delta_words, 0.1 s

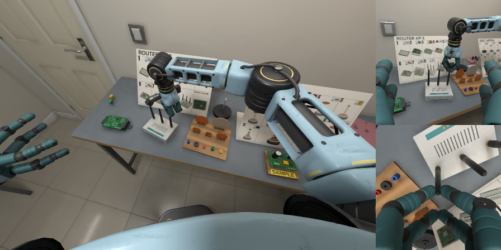R -67 458 401, 7 100 5, -57 0 82, 3, tips 18 -10 131, 19 9 131, -19 6 130, -19 -6 130. L -339 276 168, 60 7 80, 80 -7 -59, 112, tips 19 66 131, 19 -66 131, -19 -66 131, -19 66 131. Base. Camera 1456, 0 81 58, 100 0 0

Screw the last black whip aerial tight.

R right 3 near 11 cw 35 close 3t500505498i500494498m500496498r500504498 L right 0 B500500500
